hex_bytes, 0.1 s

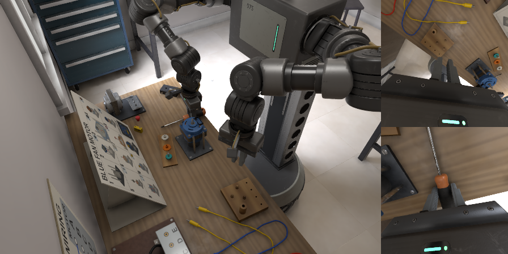R -39 879 874, 0 100 0, -39 0 92, 31. L 105 683 495, 0 100 0, -81 0 58, 13. Base. Camera 895, -4 74 68, 100 5 0

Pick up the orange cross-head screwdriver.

801800753800800800C22800800800800800800E2A800800800
